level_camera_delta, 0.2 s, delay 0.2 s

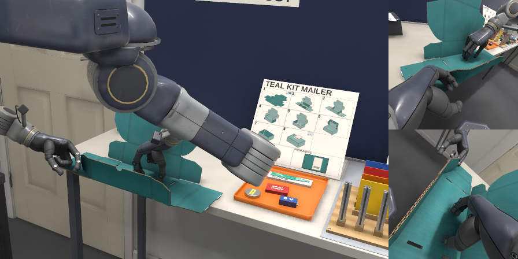R -102 527 1070, 1 100 3, -85 0 53, 55, tips 15 14 124, 23 85 125, 7 83 125, -10 41 65, -21 40 58. L -340 517 1073, 50 62 -60, -77 -1 -64, 30, tips 15 -24 124, 23 -70 125, 6 -69 124, -10 -40 65, -21 -39 59. Base. Camera 1344, 2 33 94, 100 -5 0

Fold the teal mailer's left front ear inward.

R503513498499500497503t500497501i500498500m500500500r500500500l500500500 L558489510505482505507t499503500i500497500m500495501r500500501l500500501 B500500500
